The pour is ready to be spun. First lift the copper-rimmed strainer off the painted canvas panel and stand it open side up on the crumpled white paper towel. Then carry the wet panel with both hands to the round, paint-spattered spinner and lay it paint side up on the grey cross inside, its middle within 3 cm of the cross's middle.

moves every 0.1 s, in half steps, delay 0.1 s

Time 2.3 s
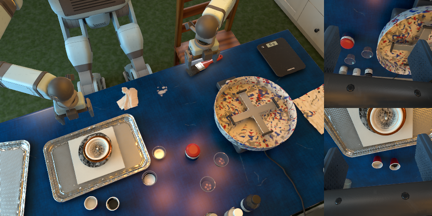C562 R422723365500600500595500530094e331690404 L536712415500600500595500530094e578680505

hold
R502504499500506500500
R502510499500518500493
R502518496500532500500
R505526494500546500492
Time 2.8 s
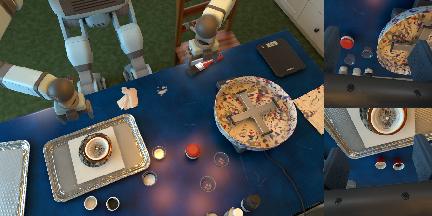C562 R422725364500600500598500521087e331691404 L536712415500600500595500530094e578680505

R506536491500560500500
R507542490500572500493
R509544488500578500500
R509546488500580500493
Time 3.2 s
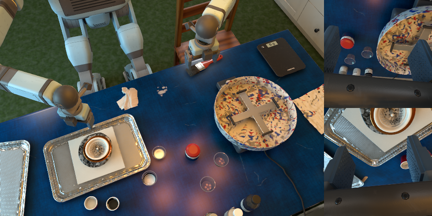C562 R423733362500600500596500472072e332695404 L536712415500600500595500530094e578680505

R506546488500582500500
R507546490500582500492
R507546490500582500500
R509544488498582501493
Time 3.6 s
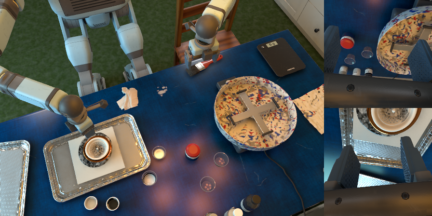C562 R425743360500600501562501421057e335700404 L536712415500600500595500530094e578680505

R509546488498580501500
R507546490499580498493
R507546490499582498500
R508544487500582500492
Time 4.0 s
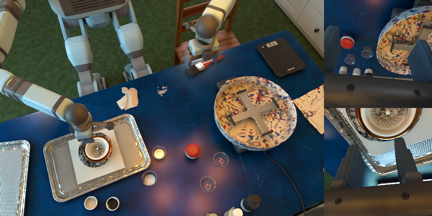C562 R427753357500600500504500400043e338706405 L536712415500600500595500530094e578680505

R509546488500580500500
R507546490500580500495
R507540490500574500500
R506534491500564500500
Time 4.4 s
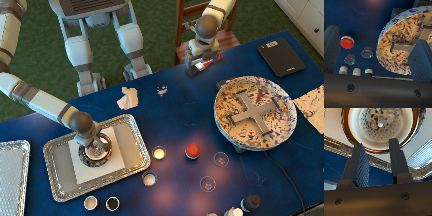C562 R429764354500600501441500420030e343713406 L536712415500600500595500530094e578680505

R505526494498550501500
R505520496498534501500
R502512499499520498500
R500504500499508498497
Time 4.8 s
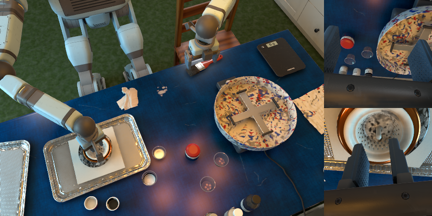C562 R430769353500600500421500439030e345715406 L536712415500600500595500530094e578680505

R499500498500500500497
R500500500500500500497
R500500500500500500500
hold
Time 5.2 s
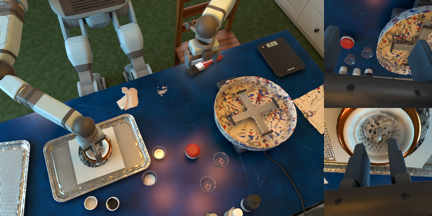C562 R430769353500600500420500440027e345716406 L536712415500600500595500530094e578680505

hold
R500502500
R502514499500500500497
R502526499
R502534499500500500496
R500534497
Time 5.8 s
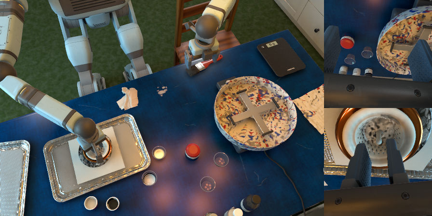C562 R430772353500600500420500440024e345717406 L536712415500600500595500530094e578680505

R499530498500500500496
R500524500
R500514500
hold
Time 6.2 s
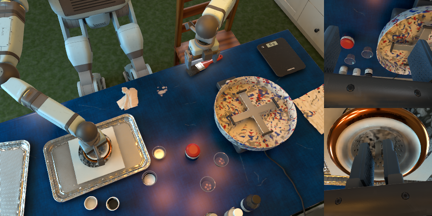C562 R430779353500600500420500440016e347720407 L536712415500600500595500530094e578680505

R500500500
R501500502500500500496
hold
R500500500500500500497
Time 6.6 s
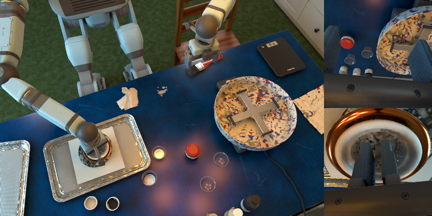C562 R430779353500600500420500440012e347720407 L536712415500600500595500530094e578680505

hold
R500500500500500500497
hold
hold
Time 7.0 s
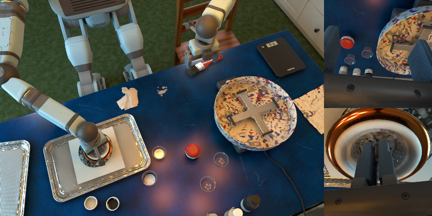C562 R430779353500600500420500440007e347720407 L536712415500600500595500530094e578680505

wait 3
R500488500
R500472500
R503454508
R510444520
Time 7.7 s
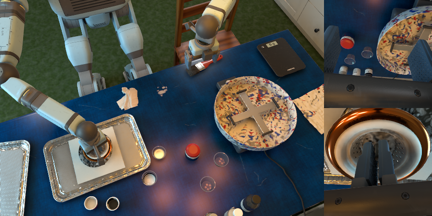C562 R430776353500600500420500440006e346719407 L536712415500600500595500530094e578680505

R523458548
R533482578
R540496590
R543500595
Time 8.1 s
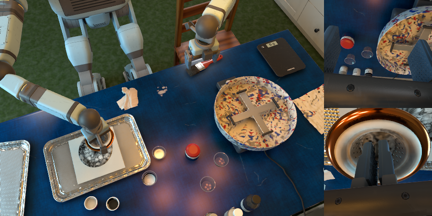C562 R434768363500600500420500440006e344716406 L536712415500600500595500530094e578680505

R543502598
R543500598
R543500595
R543500595
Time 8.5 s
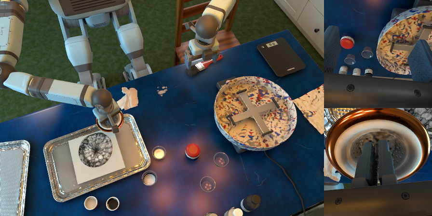C562 R444768384500600500420500440006e346719407 L536712415500600500595500530094e578680505

R543500598
R543502598
R543504595
R540508587
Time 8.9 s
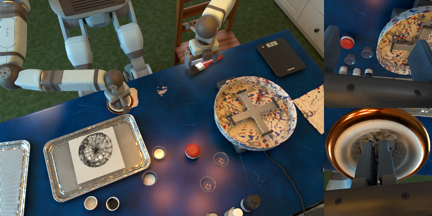C562 R453768406500600500420500440006e353722408 L536712415500600500595500530094e578680505

R529530563
R518552537
R506554515
R501544504
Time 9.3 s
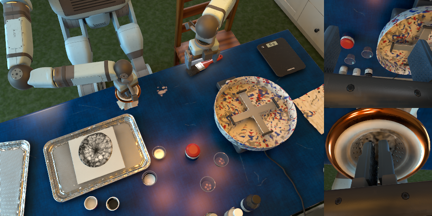C562 R460774420500600500420500440006e360727410 L536712415500600500595500530094e578680505

R498534501
R500524500
R499514498
hold
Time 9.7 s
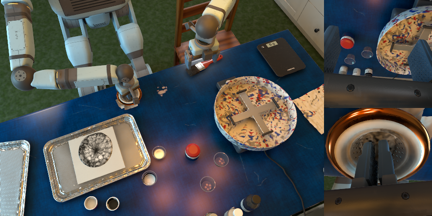C562 R460782421500600500420500440006e360730412 L536712415500600500595500530094e578680505

hold
hold
R500500500
hold
hold
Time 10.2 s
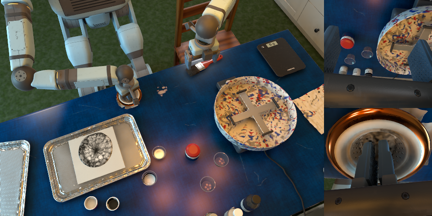C562 R460783421500600500420500440006e360731412 L536712415500600500595500530094e578680505

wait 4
R500500500500500500514 L489508496497500502500
R500498500 L476516488494498505493
R500486500 L463524480493496508500
R499470498 L451530474490496510485
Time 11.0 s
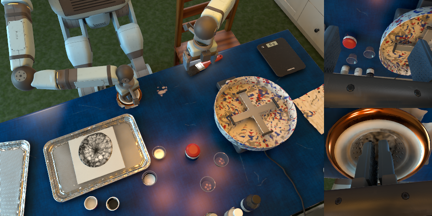C562 R460783421500600500420500440013e360731412 L533713414498600498595503530094e577681505

R496450495499500498500 L438540467485496514500
R490436487499502496500 L427548462482494516493e487528472
R468448461499508486500e442484489 L420552460482494516500e484528472
R446474438498514474500e454502495 L420552460482494516492e483532470
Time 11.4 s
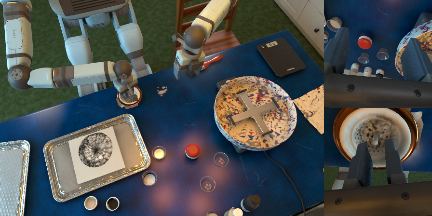C562 R459773419502600500420501441020e358725410 L520722407489599488593515533072e575686499

R432494426497516470500e443508500 L418552457480494517500e480538470
R430496423498516467500 L421548457480492517492
R428500424496516465500 L420550460480492517500
R431498421496516468500 L419550458480494517493
